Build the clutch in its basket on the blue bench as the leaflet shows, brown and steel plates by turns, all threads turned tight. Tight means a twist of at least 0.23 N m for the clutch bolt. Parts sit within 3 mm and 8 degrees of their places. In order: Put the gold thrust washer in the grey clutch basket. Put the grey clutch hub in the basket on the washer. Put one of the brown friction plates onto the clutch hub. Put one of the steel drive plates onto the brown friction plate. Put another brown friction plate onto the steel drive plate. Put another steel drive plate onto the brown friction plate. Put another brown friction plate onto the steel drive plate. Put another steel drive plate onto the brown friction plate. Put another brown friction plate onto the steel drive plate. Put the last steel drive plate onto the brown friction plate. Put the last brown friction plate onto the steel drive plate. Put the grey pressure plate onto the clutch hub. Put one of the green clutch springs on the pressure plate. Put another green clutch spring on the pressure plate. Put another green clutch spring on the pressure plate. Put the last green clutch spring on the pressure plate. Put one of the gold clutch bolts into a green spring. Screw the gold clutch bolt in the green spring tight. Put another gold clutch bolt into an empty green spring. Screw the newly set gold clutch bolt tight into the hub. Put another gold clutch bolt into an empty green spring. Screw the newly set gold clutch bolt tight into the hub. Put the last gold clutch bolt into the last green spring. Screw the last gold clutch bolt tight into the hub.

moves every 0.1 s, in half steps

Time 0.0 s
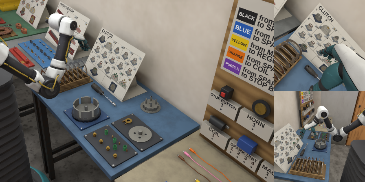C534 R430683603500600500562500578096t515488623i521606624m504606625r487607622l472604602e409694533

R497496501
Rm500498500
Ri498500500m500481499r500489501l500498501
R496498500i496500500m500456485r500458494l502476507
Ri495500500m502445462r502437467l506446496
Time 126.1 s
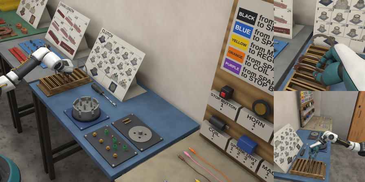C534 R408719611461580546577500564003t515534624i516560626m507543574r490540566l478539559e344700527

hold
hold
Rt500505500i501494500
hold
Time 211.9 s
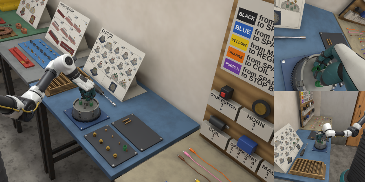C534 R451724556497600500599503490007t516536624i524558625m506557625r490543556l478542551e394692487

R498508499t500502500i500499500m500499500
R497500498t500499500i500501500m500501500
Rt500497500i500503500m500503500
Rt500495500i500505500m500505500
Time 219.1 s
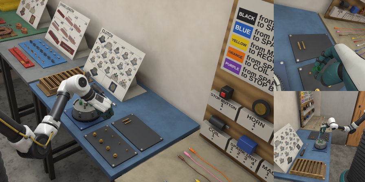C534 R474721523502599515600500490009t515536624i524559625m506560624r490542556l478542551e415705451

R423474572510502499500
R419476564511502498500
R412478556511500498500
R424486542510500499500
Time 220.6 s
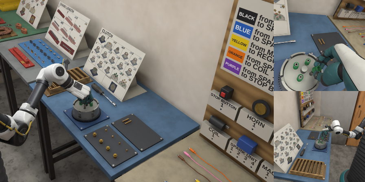C534 R450718541503597525599500489009t515536624i524559625m506560624r490542556l478542551e391706467

hold
R496498500495500497500
R493500500489500495500
R492502502487500494500
R493502503490500494500
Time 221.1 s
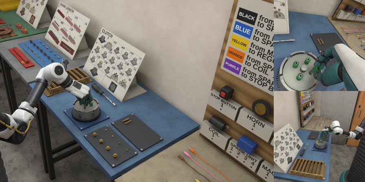C534 R450718541506598519599496489009t515536624i524559625m506560624r490542556l478542551e389705469

R494504501493500496500
R497504498
R498502499
R499498502
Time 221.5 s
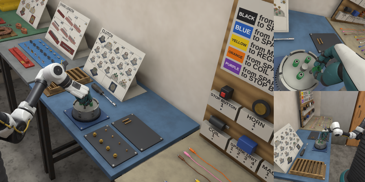C534 R449720541507598516599494489009t515536624i524559625m506560624r490542556l478542551e388705469

R498496506492500502500
R497496508483500501500t502507498m500498500r500501499
R497496508477500502500
R498498506475500503500
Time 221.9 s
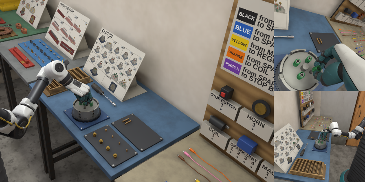C534 R449720542506600506599494490009t515536624i524559625m506560625r490543556l478542551e389702474

R498500506475502503500
R498502506477500502500
R498502503487500501500
hold
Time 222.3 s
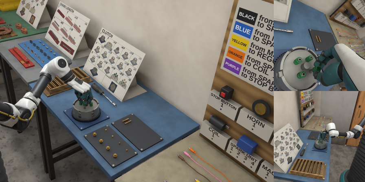C534 R450721543505599490599494490009t515536624i524559625m506560625r490543556l478542551e390698480

R498498499
hold
hold
hold
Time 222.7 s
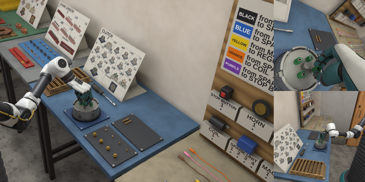C534 R450721543505599491599494490009t515536624i524559625m506560625r490543556l478542551e390698480

R497504498
R497512498
R497516498
R498512499t501505499i499497499
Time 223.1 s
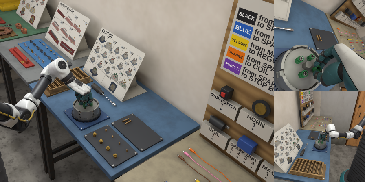C534 R450724543505599490599494490009t515536624i524559625m506560625r490543556l478542551e390699479

R498506499t500502500i500499500m500499500
Rt500499500i500501500m500501500
Rt500497500i500503500m500504500
Rt500496500i500504500m500505500
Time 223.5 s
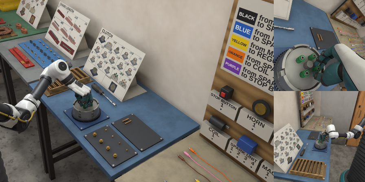C534 R450725543505599491599494490012t515534624i524561625m506561625r490543556l478542551e390699479

hold
Rt500497500i500503500r500498504l501498502
Rt500497500r500499503l501498503
R498494499r500498507l501498506
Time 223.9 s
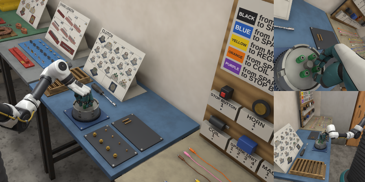C534 R450725543505599491599494490020t515530624i524565625m506565625r490541559l479540553e390699479

R498480499
R498464499r500500504l500499503
R496456500r500500502l500500502
R496458500r500500502l500500502
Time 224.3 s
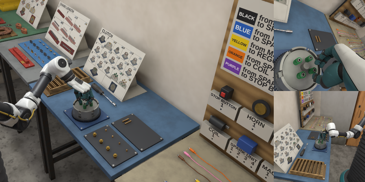C534 R450719543505599491599494490021t515529624i524565625m506565625r490541564l479539558e390698480

R498472499
hold
Rr500500501
hold
Rt500499500
Rt500495501i500506501m499497498
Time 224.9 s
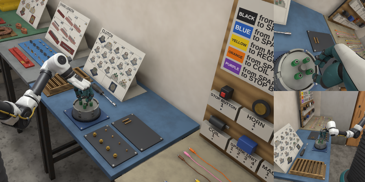C534 R450716543505599491599494490021t515529624i524565625m506565625r490541566l479539559e391697481

Rt500483503i498520503m499485486
Rt500470501i496530501m499479468
Rt501468498i493531497m500484457
Rt500476496i494521496
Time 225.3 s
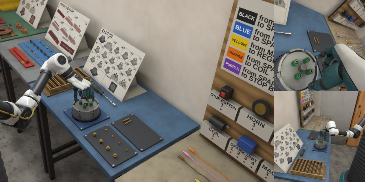C534 R450716543505599491599494490054t515501626i520595627m505543592r490541566l479539559e391697481

Rt500487497i495510497m501499486
Ri498503499m501500495
Rm500501496
Rm500501497
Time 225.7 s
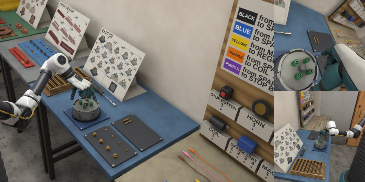C534 R450716543505599491599494490072t515488623i515605624m506543576r490541566l479539559e391697481

R498496496t500510502i500494502
R506498483501496503500t501516500i500489501
R518502464502494504500t500515498i500488501
R537508438505490508500t500511494i500489496
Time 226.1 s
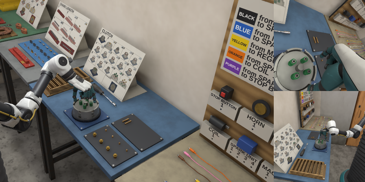C534 R452717539503600491600496492051t515503623i515594625m506544575r490541566l479539559e393699478

R548514417507484512500t500511487i500488488
R550530406508482514500t501510486i501487483
R541546410505482515500t501511489i501490487
R535556415505482515500t501512494i501490494
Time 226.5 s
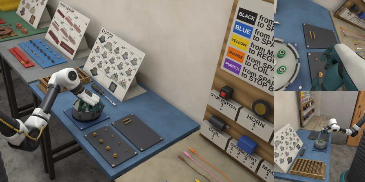C534 R462724522494600496600506505030t516516609i516577609m506544574r490541566l479539559e407706457

R529556421506484513500t501511498i501490499
R521546437505486510500t501506500i501497500
R512530458503490507500t500500499i500499499m500500498r500500499l500500499
R506512480t500497500i501495500m500500499r500499500l501500500
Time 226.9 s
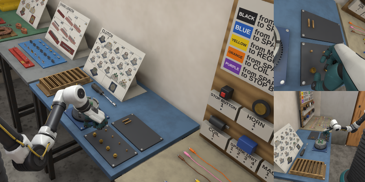C534 R467734508487599498598513515017t517526607i517571608m506544574r490541566l478539559e418706434

R500502496499500502500t500501500i500495500m500500501
Rt500503500i500495500m500500501r500500501l500500501
R497498501500500500500t500504500i500498500
R498496499t500500499i500499500
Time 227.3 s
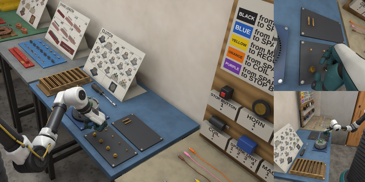C534 R467735508486599498598514515012t517527606i517565608m506543574r490540566l478539560e419705433

Rt500501499i500497499m500500499r500500499l500500499
Rt500502500i500499500m500500501l501500500
Rt500501500i500498499m500500499l501500500
R499498502t501501500i500501500m500500501
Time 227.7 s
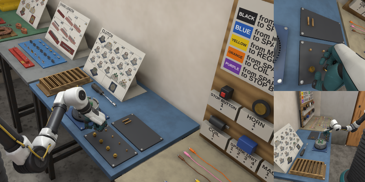C534 R467735508486599498598514515010t517529606i518563607m506543574r490540566l479539559e419705433

hold
R499498502
hold
hold
R500506500
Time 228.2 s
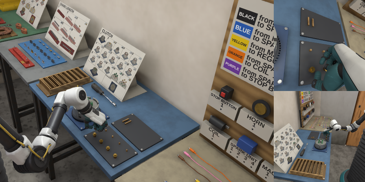C534 R467735508486599498598514515010t518529606i518565607m506543575r490540566l479539559e419705433

R500518500500498500500
R499528502
R497532501t500502500i500499500
R496524500i500498500m500500499
